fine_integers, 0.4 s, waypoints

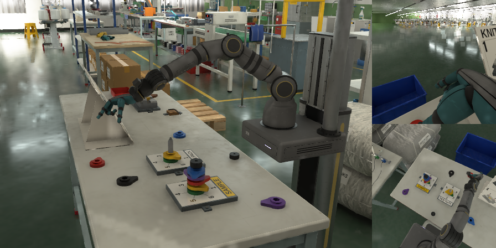R 738 -50 163, 56 45 -70, 63 -78 0, 58, tips 12 -9 104, 12 86 105, 5 36 63. Base. Camera 943 1252 585, -34 -88 -32, -93 36 0
73780,-4963,16279,-25259,-8905,-10608,5750,1237,-877,10377,1240,8649,10465,542,3618,6265,0,0,0

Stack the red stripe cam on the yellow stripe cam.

75740,-6801,6975,-24728,-9405,-10752,5740,1239,-885,10407,1233,8650,10487,545,3620,6188,-2,-2,-2
